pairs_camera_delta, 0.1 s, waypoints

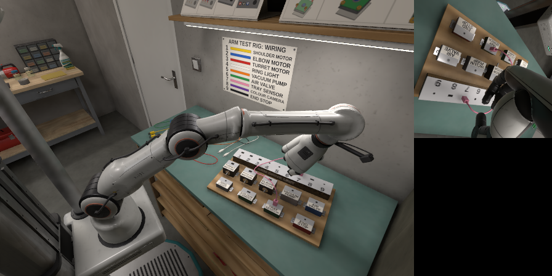R 379 88 802, 40 10 91, -71 67 24, 10, tips 25 44 154, 25 89 157, 9 62 105, -14 57 93, -30 55 84. Base. Camera 731, -7 -80 -60

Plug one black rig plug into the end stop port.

position x=-1 y=-5 z=-2 rotation rx=-16.7 ry=-6.6 rz=-13.5 grip=+1 thumb thumb_x=+1 thumb_y=+0 thumb_z=+0 index index_x=+1 index_y=+0 index_z=+0 middle middle_x=+0 middle_y=+0 middle_z=+0 ring ring_x=+0 ring_y=+0 ring_z=-1 little little_x=+0 little_y=+0 little_z=+0 | base forward=+0 left=+0 turn_left=+0.0
